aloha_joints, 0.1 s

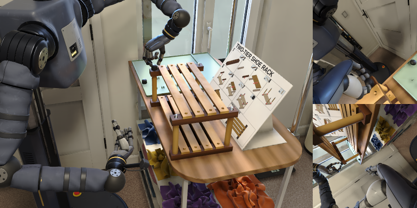R joints -14 32 -14 99 120 -79 55, 291 -98 128, -30 77 56, 24 63 -74, 96, tips 15 -12 123, 21 106 124, 4 106 125, -13 107 122, -28 104 102. L joints 103 54 -114 109 125 -93 -120, 365 252 218, 0 1 -100, 98 19 0, 17, tips 15 -31 124, 24 -63 125, 7 -63 125, -9 -40 66, -21 -39 60. Torso joints 817. Base. Camera 524 -968 806, -10 83 -55, 99 12 -1
[1.792, 0.946, -1.993, 1.906, 2.185, -1.620, -2.090, 0.18, 0.015, -0.031, 0.124, 0.024, -0.063, 0.125, 0.007, -0.063, 0.125, -0.009, -0.040, 0.066, -0.021, -0.039, 0.060, -0.241, 0.552, -0.242, 1.725, 2.087, -1.376, 0.957, 1.00, 0.015, -0.012, 0.123, 0.021, 0.106, 0.124, 0.004, 0.106, 0.125, -0.013, 0.107, 0.122, -0.028, 0.104, 0.102, 0.817, 0.000, 0.000, 0.000]

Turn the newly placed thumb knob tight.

[1.795, 1.100, -1.993, 1.938, 2.240, -1.428, -1.780, 0.18, 0.015, -0.031, 0.124, 0.024, -0.063, 0.125, 0.007, -0.063, 0.125, -0.009, -0.040, 0.066, -0.021, -0.039, 0.059, -0.241, 0.551, -0.243, 1.724, 2.086, -1.376, 0.956, 1.00, 0.015, -0.012, 0.123, 0.021, 0.106, 0.124, 0.004, 0.106, 0.125, -0.013, 0.107, 0.122, -0.028, 0.104, 0.102, 0.817, 0.000, 0.000, 0.000]
